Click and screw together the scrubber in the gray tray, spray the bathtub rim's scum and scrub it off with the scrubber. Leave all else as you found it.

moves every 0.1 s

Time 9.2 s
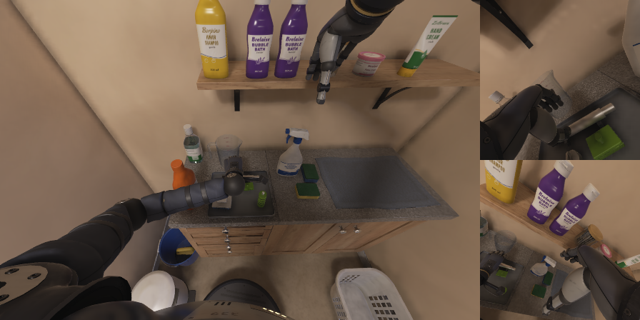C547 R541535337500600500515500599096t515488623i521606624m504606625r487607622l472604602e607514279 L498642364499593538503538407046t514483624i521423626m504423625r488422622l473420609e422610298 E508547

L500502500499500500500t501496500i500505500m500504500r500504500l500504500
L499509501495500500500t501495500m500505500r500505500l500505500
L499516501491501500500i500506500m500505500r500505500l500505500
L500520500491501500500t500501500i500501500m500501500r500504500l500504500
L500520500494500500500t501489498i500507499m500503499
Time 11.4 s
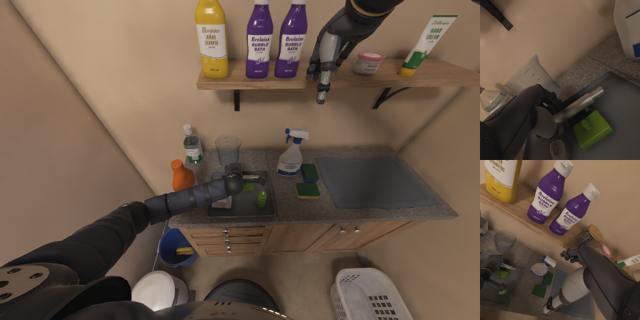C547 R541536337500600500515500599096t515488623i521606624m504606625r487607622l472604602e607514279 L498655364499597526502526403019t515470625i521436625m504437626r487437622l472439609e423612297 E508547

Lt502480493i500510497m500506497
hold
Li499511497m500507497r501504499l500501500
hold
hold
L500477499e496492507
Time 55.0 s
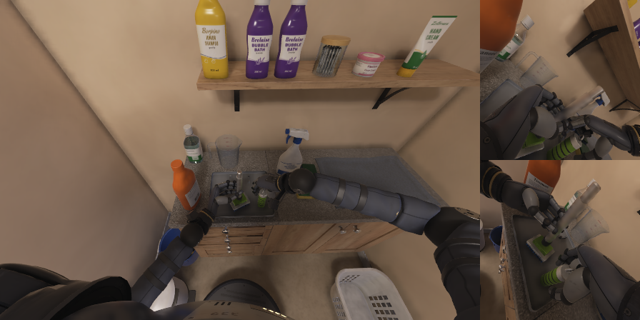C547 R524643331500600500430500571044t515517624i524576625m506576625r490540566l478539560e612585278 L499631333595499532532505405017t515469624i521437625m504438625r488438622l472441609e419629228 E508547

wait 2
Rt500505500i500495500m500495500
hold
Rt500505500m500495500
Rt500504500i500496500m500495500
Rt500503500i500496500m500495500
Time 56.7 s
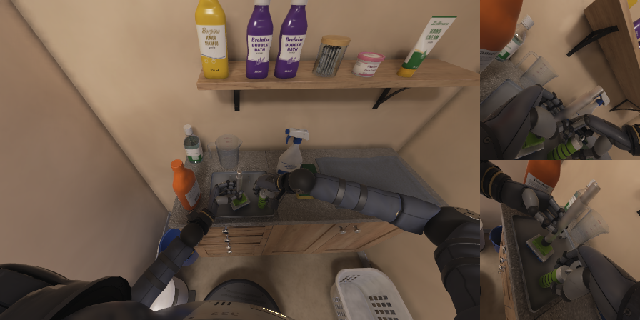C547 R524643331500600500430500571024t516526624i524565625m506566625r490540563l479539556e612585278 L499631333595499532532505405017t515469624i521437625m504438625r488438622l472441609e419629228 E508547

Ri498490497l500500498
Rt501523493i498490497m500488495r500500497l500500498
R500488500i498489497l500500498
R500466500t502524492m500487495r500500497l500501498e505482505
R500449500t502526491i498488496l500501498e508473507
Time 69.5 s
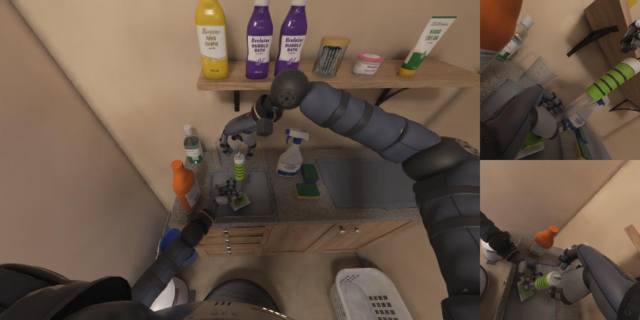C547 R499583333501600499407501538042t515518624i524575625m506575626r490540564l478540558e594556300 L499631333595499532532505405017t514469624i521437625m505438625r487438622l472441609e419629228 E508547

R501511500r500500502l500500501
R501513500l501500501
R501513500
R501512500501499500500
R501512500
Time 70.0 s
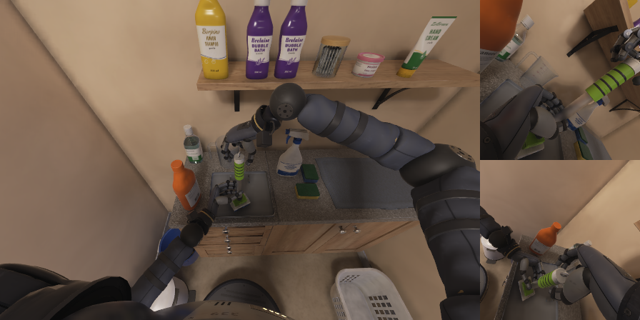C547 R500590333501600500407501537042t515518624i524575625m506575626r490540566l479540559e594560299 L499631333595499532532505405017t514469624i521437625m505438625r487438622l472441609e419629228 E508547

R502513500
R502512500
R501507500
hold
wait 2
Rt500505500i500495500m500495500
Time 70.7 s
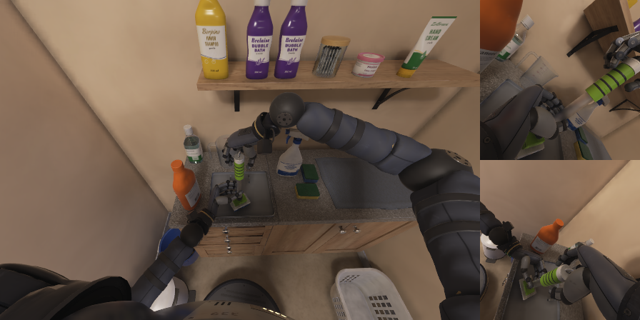C547 R500594333501600500407501537042t515518624i524575625m506575626r490540566l479540559e595562298 L499631333595499532532505405017t514469624i521437625m505438625r487438622l472441609e419629228 E508547

hold
Ri500495500m500494500 Lt499482494
Rt500504500i500495500m500494500
Ri500495500m500494500
Rt500504500i500495500m500500499
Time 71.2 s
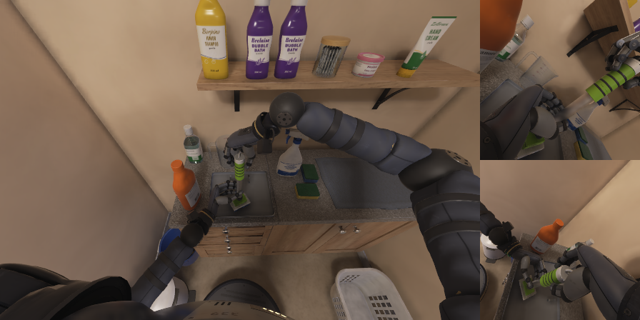C547 R500594333501600500407501537028t515524624i524568626m506568626r490540566l479540559e595562298 L499631333595499532532505405017t515469624i521437625m505438625r487438622l472441609e419629228 E508547

Rt500499500i500495500
Rt500505499i500497499m500495498
Rt501516496i499492497m500489497r500501498l500500499
Rt501518495m500489497r500500497l500500497
Rt502520494i498491497m500489496
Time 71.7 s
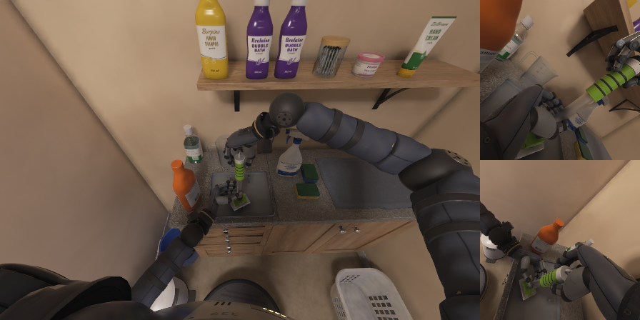C547 R500594333501600500407501537025t515526624i524565625m506566625r490540564l479540558e595562298 L499631333595499532532505405017t515469624i521437625m505438625r487438622l472441609e419630228 E508547

Rt502521493i498490497r500500497
Rt501520494r500500497l501501498
R500500500l501501498
Rr500500497l500501498
Lt499491498i500505499m500503499r500501500
R500501500501500501500r500501497l500500498 Lt500501500i500501500m500501500r500501500
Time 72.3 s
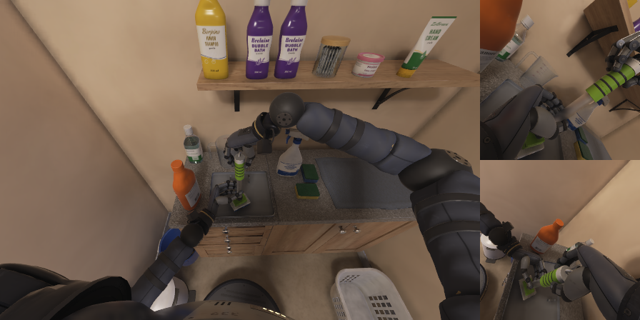C547 R500594333501600500407501537024t515526624i524565625m506566625r490540559l479541554e595562298 L499631333595499532532505405017t515469624i521437625m505438625r487438622l472441609e419629228 E508547

R499502501501500502500 Lt500501500i500499500m500498500r500498500l500498500
R500502501501500502500m500488496l500501498 Lt500502500i500497500m500497500r500497500l500497500
R500502500t502523493i499489497m499487496r499501499 L492501497500500502500t500503500i500496500m500496500r500496500l500495500
Rt502526491i498487496m499486494 L477501492498499505500t500508500i500492500m500492500r500491500l500490500
Rt503529489i498486495m499484493r500501499 L474502490495498509500t500515500i500484500m500485500r500483500l500481500
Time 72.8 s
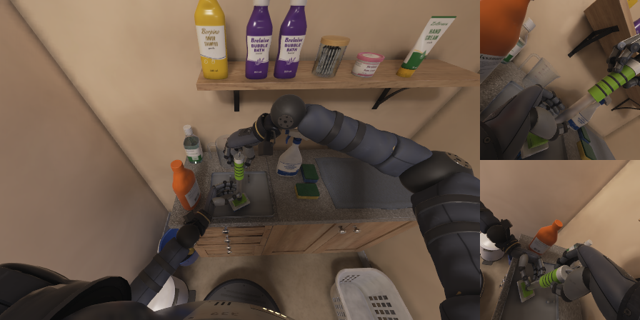C547 R500594333498600501407498537024t515527624i524565625m506566625r490541557l478542551e596563298 L494632332595503533532505406027t515474625i521432625m505433626r487433622l472435609e415628226 E508547

Rr500502499 L485503494493498513500t500520500i500480500m500480500r500483500l499478500
L497504498493498516500t500515500i500486500r500485500l500484500
Rt502528490 L503504500492497517500l501493500
L503504500492497517500l502498500
L502504500492497517500m499499500l501498499
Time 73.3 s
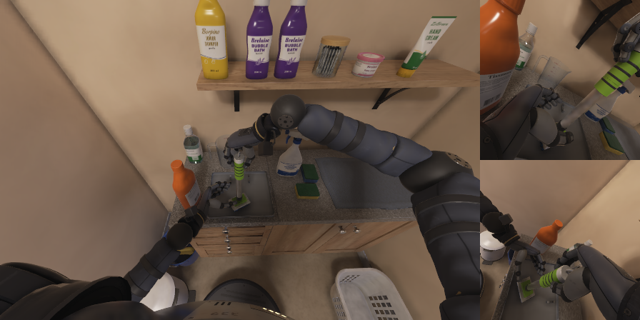C547 R500594333499600501407498537023t516527624i524564625m506566625r490543556l478542551e596563298 L491635330588534534536502407066t515493625i521413625m505413626r487413622l472412610e410625226 E508547

L501504500492497517500
L502504500492497517500e503504518
L503505500492498517500e505506520
L502506501491498517500e511508520
L502505500491497517500l500500501e516509520
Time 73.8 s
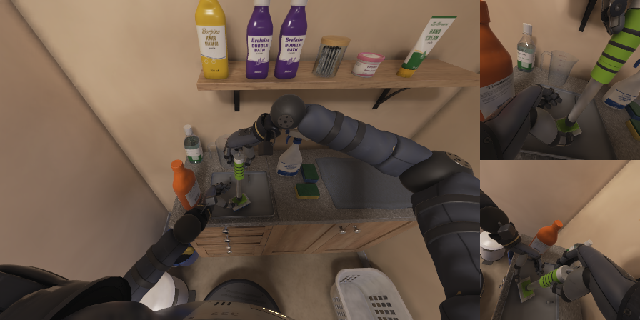C547 R500594333499600501407498537023t515527624i524564625m506566625r490543556l478542551e596563298 L491639330570564531540500408066t515494625i521413625m504412626r487413622l473411609e413628235 E508547

L503505500492497517500
L503506500492497517500
L503506500491497517500
L508512504492498515500l500499500
L517524509495499511500
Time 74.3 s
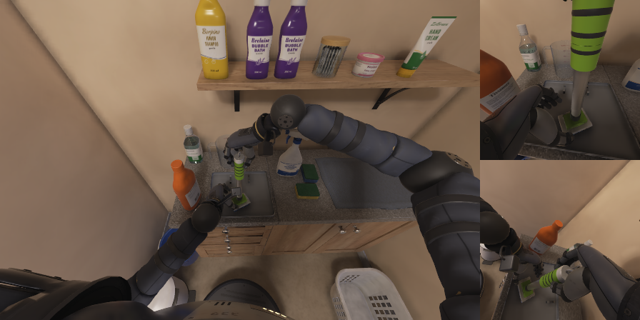C547 R500594333499600501407498537023t515527624i524564625m506566625r490543556l478542551e596563298 L493644330546586523545500411066t515494625i521413625m504412626r487413622l473410609e426633246 E508547

L520531510497499506500
L514529507e510501504
L506520503
L501509501500500500500
hold
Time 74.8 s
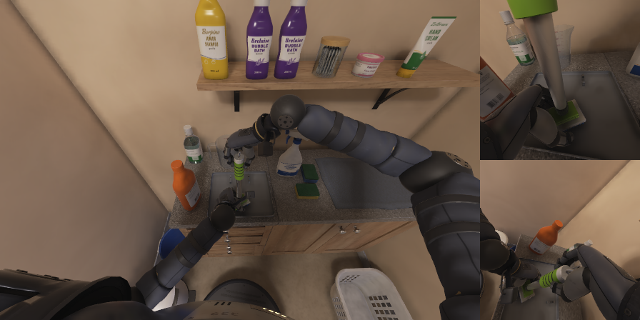C547 R500594333499600501407498537023t515527624i524564625m506566625r490543556l478542551e596563298 L499656333540589521546500411066t515494625i521413625m504412626r487413622l473410609e432634248 E508547

hold
Lr500499500
L499501500t500496500i500505500m500505500r500505500l500504500
Ll500504500
Lt500496500i500505500m500505500l500503500
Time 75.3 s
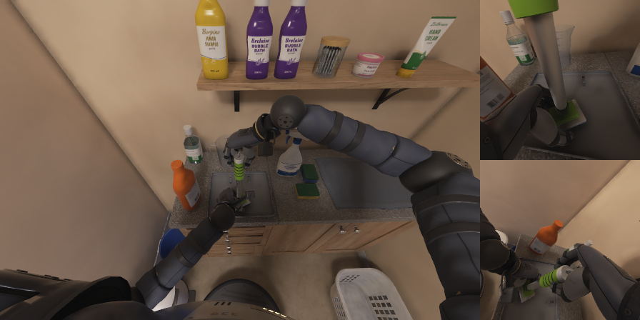C547 R500594333499600501407498537023t515527624i524564625m506566625r490543556l478542551e596563298 L498656333540589521546500411060t515491625i521417625m504416626r488415622l473415610e431634248 E508547

Lt500496500i500505500m500506500r500505500l499499499
Lt500496500i500505500m500506500r500505500l499497498
Lt500496500i500505500m500506500l499494498
Lt500499500i500501500m500501499r500507500l499492498
Lt501486498i500507499m500504498r500508500
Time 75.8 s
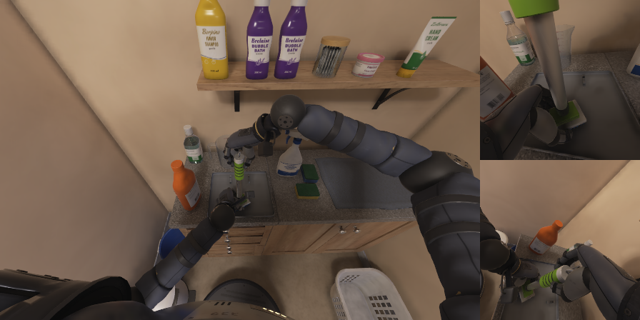C547 R500594333499600501407498537023t515527624i524564625m506566625r490543556l478542551e596563298 L498656333540589521546500411053t515489625i521421626m504421626r488419622l473415610e431634248 E508547

Lt502472495i500514498m500507498l499496499
Lt503464491i500519497m501511498r499504500
Li500519496
Lt503464490i499522495m501514497r499507500
hold
hold
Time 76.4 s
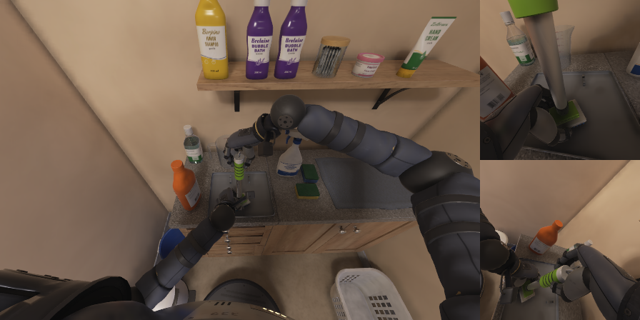C547 R500594333499600501407498537023t515527624i524564625m506566625r490543556l478542551e596563298 L498656333540589521545501411049t515485624i521422625m504421626r488422622l472411609e431634248 E508547

hold
R500503500500520500500t501528490i498487496m500483493 Lr500505499
R500503500499539500500
R500503499499547501500
R500503500499549501500
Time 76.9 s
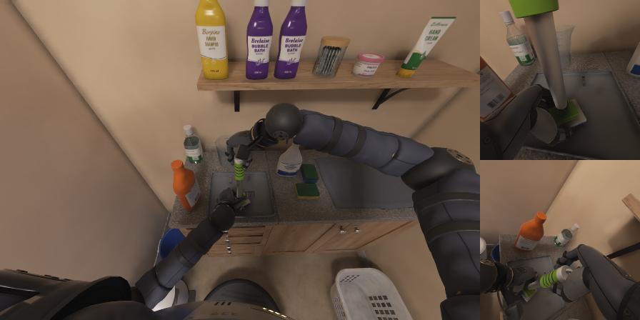C547 R500594333499600501432498574023t514527624i524564625m506566625r490543556l478542551e595561299 L498656333540589521545501411049t516485624i521421625m504421626r488423622l472411609e431634249 E508547

R500503501500550501500
R500503501500550500500e466495515
R500503500499550500500e459486516
R500502500499548500500e460471514 Le501502501
R501502500500532500500e473475508
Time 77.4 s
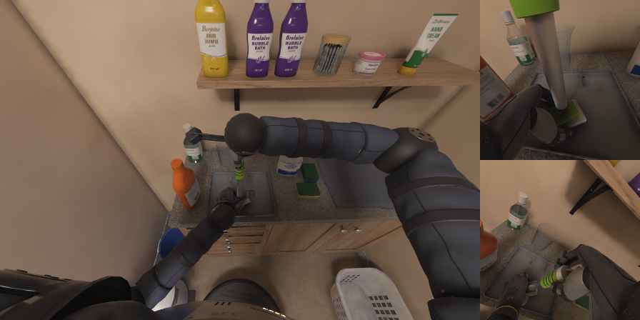C547 R500593333498600501516499599023t514527624i524564625m506566625r490543556l478542551e577553306 L498655333540589521546500411049t516485624i521422625m504422626r488423622l472411609e431634249 E508547

R501502500500513499500t504528490m499483492
Rt504525492i498489497m499484493
Rt504528490i498488496m500482492
R500500501500500500500i498487496m500483492
hold
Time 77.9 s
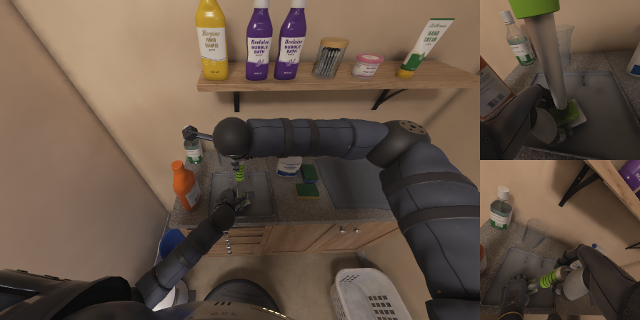C547 R500595333499600501527499596024t516527624i524564625m507566625r490543556l478542551e574552307 L498657333540589521546500411049t516486624i521422625m504422626r488423622l472411609e431634248 E508547

hold
hold
R501501500t502526491i498488496m499485493e500498500
R500502500500499500500t501512497i499495498m500493497e502493499 Le500498499
R500502500500498500500t500499500i500501500m501500500e504489499
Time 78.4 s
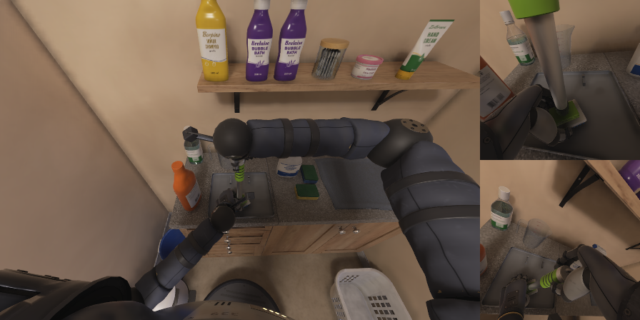C547 R500595333499600501526499597024t516526624i524565625m506567625r490543556l478542551e575551307 L498657333540589521546500411049t516486624i521422625m504422626r488423622l472411609e431634248 E508547

R501502500500494500500t500498500i500502500m501502500e506491498
R501502500500477500500t500497500i500503500m500503500
R500501500500458499500t500497500i500503500m500504500
R501500500501449499500t500495500i500506500m500505500r500499502l500499501 L501500500t501464490i500521496
R501500500501448500500r500500504l501498505
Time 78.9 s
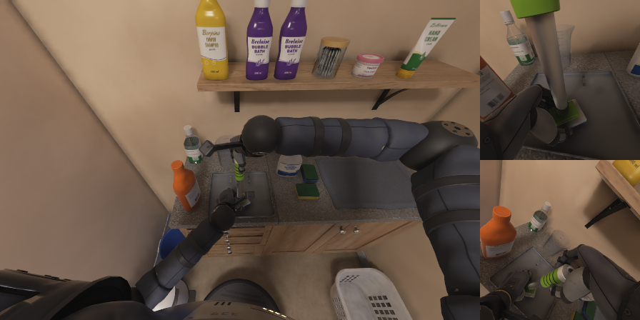C547 R500595333500600501465499594036t516521624i524571625m506572625r490542557l478541552e587549303 L498656333540589521546500411049t516486625i521422625m504422626r488423622l472411609e431634248 E508547

R501500500501450500500t499498500r500499504l500499503
R500499500501452500500r500498506l501498504
R500499501500454500500r500499504l501498503
R500499501500455501500
R500499501500456501500r500500502l500500502
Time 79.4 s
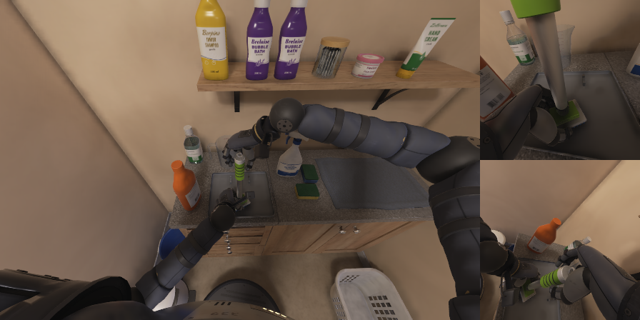C547 R500595333499600501406499534039t515520624i524573625m506573625r490541563l479538558e598554298 L498656333540589521546500411049t516486625i521422625m504422626r488423622l472411609e431634248 E508547

R500500500501455500500r500500502
R500500500501454500500
R499500500501451500500r500499501l500501501
R499500500501452500500r500499501
R499500500501469500500
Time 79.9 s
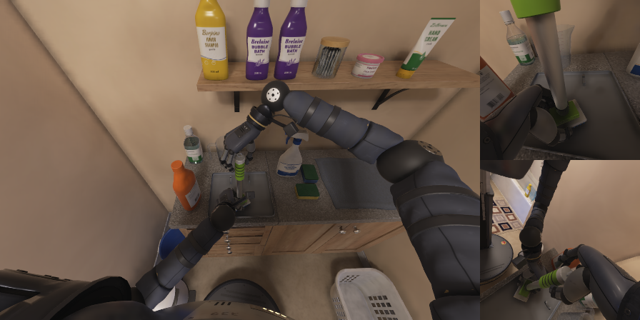C547 R500595333498600501412499453039t515520624i524573625m506574625r490540566l478539559e585561303 L498656333540589521546500411049t516486625i521422625m504422626r488424622l472411609e431634248 E508547

R500500500500488500500
hold
hold
hold
hold
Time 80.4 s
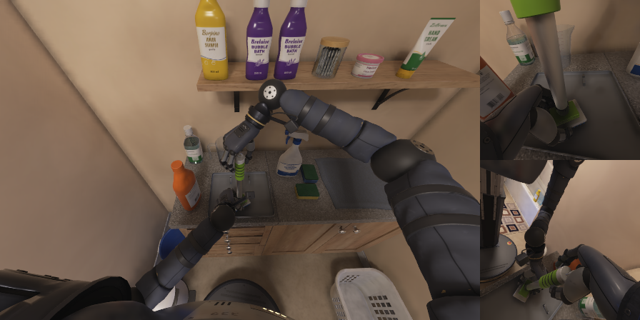C547 R500595333498600501414499449039t515520624i524573625m506573625r490540566l478539559e583561304 L498656333540589521546500411049t516486625i521422625m504422626r488424622l472411609e431634248 E508547

Rt500504500i500496500m500496500
hold
R500500500t500504500i500496500m500496500
Rt500503500i500496500m500496500
Rt500503500i500496500m500496500
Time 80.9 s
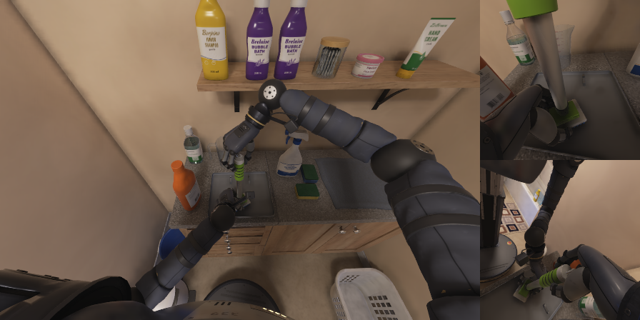C547 R500595333498600501414499449029t515524624i524568625m506568625r490540566l478539559e583561304 L498656333540589521546500411049t516486625i521422625m504422626r488424622l472411609e431634248 E508547

Rt500503500i500496500m500496500
Rt500499500i500495500m500501500
Rt500505499i499498499m500498499
Rt501518496i499493498m499493497r500500498l501500498
Rt503529491i498489496m499488495r500500497
R500500500500512500500t502521494i499491497m500490497l501500497e510497497
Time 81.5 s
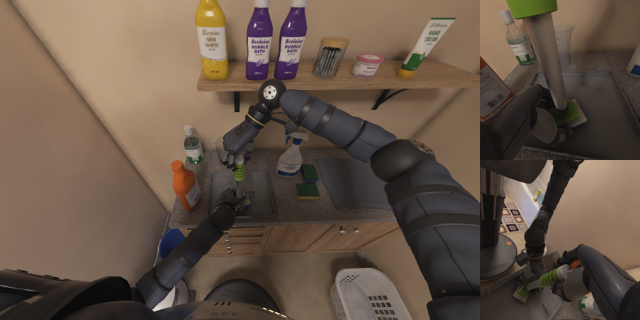C547 R500595333498600501413499451024t515527624i524565625m506566625r490540564l479539558e583561304 L498656333540589521546500411049t516486625i521422625m504422626r488424622l472411609e431634248 E508547

R500500500500533500500t503521494i498489497m500489497r500500497
R501500500500546500500t503521493m500488496r500500497l500500498
R501500499499548501500t503524492i498488496r500500497l500500498e530486487
R500500499499547501500t503528490i498486495m499486494r500500497l500500498
R499501499499545501500t503530489i498485495m499485494l500501498
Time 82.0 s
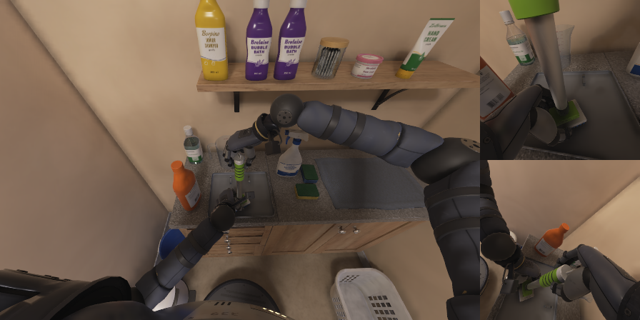C547 R500596333499600501405499530024t515527624i524565625m506566625r490540560l479540554e596555298 L498657333540589521546500411049t516486624i521422625m504422626r488423622l472411609e431634248 E508547

R498500500499543501500r500501497l500501498e505491498
R499500500499544501500l500501498
R500500500499546501500l500501498
R499501500499548500500r499501499
R499501501499551500500
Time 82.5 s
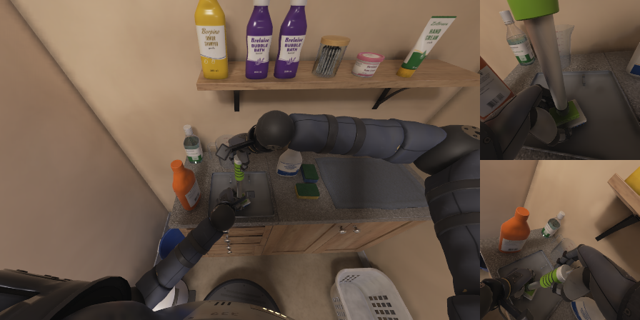C547 R500595333498600501459499591024t515527624i524565625m506566625r490541557l478541551e593550300 L498656333540589521546500411049t515486624i521422625m504422626r488423622l472411609e431634248 E508547

R499501501499553500500
R499501500499554500500r500502499
R500500500500544500500e459492512
R500500500500524499500
hold
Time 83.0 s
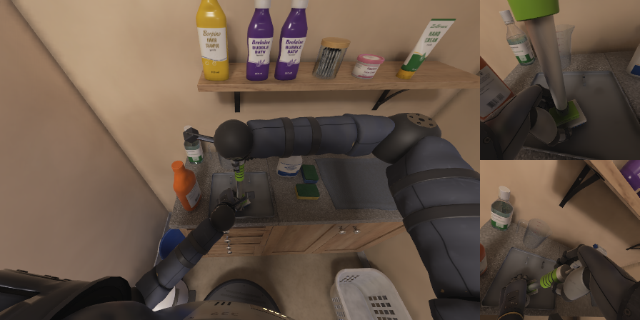C547 R500596333499600502527498596024t515527624i524565625m506566625r490543556l478541551e575548306 L499657333541589521546500411049t515486624i521422625m504422626r488423622l472411609e432634248 E508547

hold
hold
hold
Rt502517495i499492498m500492497
R499500500500499500500t500502500i500499500m500499500
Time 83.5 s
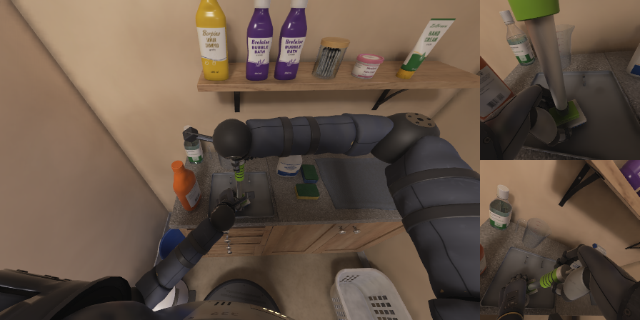C547 R500596333499600502527499596024t515526624i524565625m506566625r490543556l478541551e575548307 L498657333540589521546500411049t515486624i521422625m504422626r488423622l472411609e431634248 E508547

R500500499500498501500t500499500i500501500m500501500
R501500499500494501500t500498500i500503500m500502500
R500501500500477500500t500497500i500504500m500504500
R500501501500459499500t500494500i500506500m500506500r500499502l500499502e537500489
R501500500500449499500t500495500m500506500r500497503
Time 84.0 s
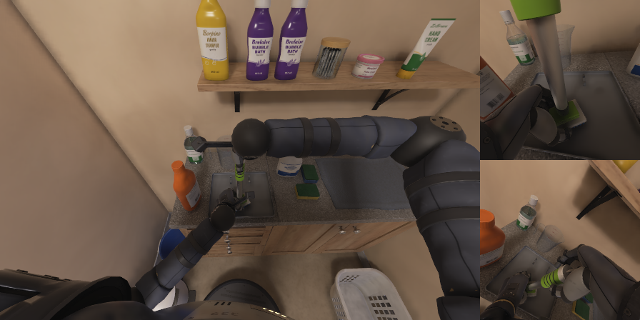C547 R500596333499600501485499599036t515521624i524571625m506572625r490542557l478541552e583548304 L499657333540589521546500411049t515486624i521422625m504422626r488423622l472411609e432634248 E508547

R502499499501448500500t500498500m500503500r500498506l501498505
R501499499501451500500i499501500r500499504l501499503e532504485
R500500500501454500500r500500503e522496488
R499500501500456500500r500500502l500500502
R500500501500457500500r500500502
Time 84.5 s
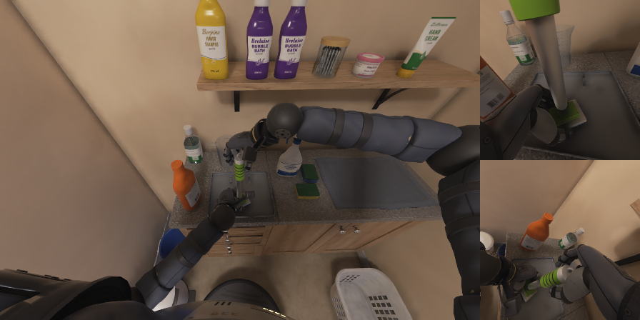C547 R500595333500600501414499552039t515520624i523573625m506574625r490540563l478539557e598548298 L498656333540589521546500411049t515486624i521422625m504422626r488423622l472411609e431634248 E508547

R500499501500457501500r500500502
R500500500501457501500r500500502l500500502
R500500500501456500500r500500502
R500500500501454499500r500500502
R499500500501451499500l501500501
